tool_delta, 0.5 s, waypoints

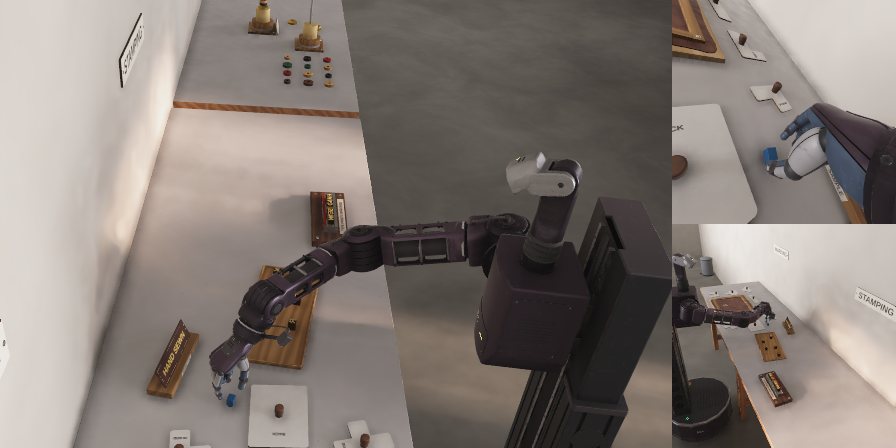R -108 1160 1013, 7 99 -11, -80 -1 -61, 21, tips 13 16 105, 13 63 106, 5 37 62, -8 33 55, -18 33 50. Base. Camera 1983, 5 58 81, 100 -9 0

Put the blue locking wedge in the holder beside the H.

R503498500496459445501t500499500i500500500m500501500r500500500l500500499 B500500500
